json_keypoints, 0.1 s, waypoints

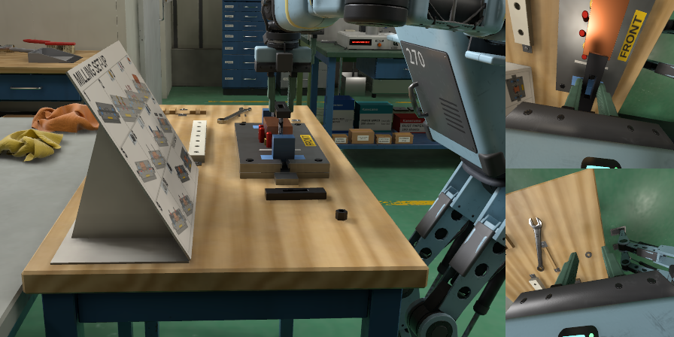R 301 -413 165, 0 0 -100, -100 7 0, 44. L 452 87 130, 0 1 -100, -100 8 0, 27. Base. Camera 678 1296 375, -13 -95 -30, -99 13 2
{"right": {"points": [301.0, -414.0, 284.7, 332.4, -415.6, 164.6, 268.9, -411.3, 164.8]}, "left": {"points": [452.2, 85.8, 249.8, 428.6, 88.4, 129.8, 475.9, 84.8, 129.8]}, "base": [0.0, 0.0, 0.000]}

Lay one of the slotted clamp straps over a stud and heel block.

{"right": {"points": [300.4, -413.2, 285.4, 331.9, -415.7, 165.4, 268.4, -411.0, 165.5]}, "left": {"points": [450.3, 86.0, 239.8, 439.6, 87.7, 119.8, 460.9, 86.0, 119.8]}, "base": [0.4, -0.2, 0.000]}
